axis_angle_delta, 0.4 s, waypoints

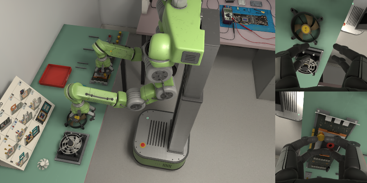R 451 -99 41, 2 -7 -100, 96 28 0, 14, tips 19 -15 131, 18 15 130, -18 5 130, -18 -6 130. L 457 298 115, 0 0 -100, -97 -24 0, 61, tips 18 38 141, 18 -38 140, -18 -39 140, -18 39 140. Base. Camera 43 892 1295, 11 -57 -82, -98 -18 0

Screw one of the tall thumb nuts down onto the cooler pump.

right position: -0.3 0.0 -0.2; rotation: 0.00 0.00 -1.00 9.0; gripper: 0.0; thumb: 0.0 1.7 -1.1; index: 0.0 -2.5 -1.7; middle: 0.0 -2.1 -1.6; ring: 0.0 2.1 -1.7
left position: 0.0 0.0 0.0; gripper: 6.1; thumb: 0.0 0.0 0.0; index: 0.0 0.0 0.0; middle: 0.0 0.0 0.0; ring: 0.0 0.0 0.0
base: 0.0 0.0 0.0
